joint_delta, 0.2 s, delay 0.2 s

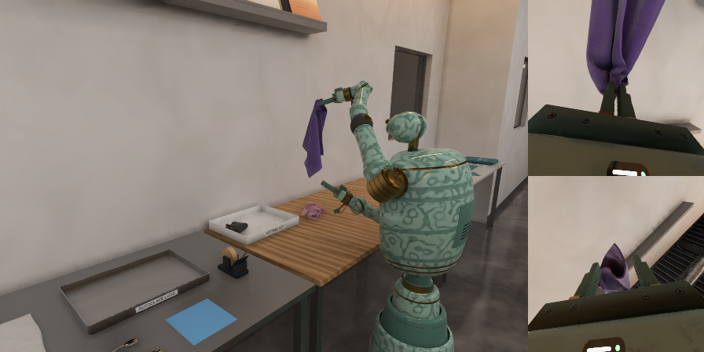R joints 9 -4 -23 111 144 -10 -128, 515 -25 287, 77 40 51, -54 82 17, 57. L joints 143 -24 -81 31 88 -113 98, 568 -68 693, 92 28 -29, -29 96 1, 7. Torso joints 324. Base. Camera -448 1374 706, 69 -69 -22, -71 -71 -1

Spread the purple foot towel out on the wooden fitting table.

L500499499499500499501498 B500500500
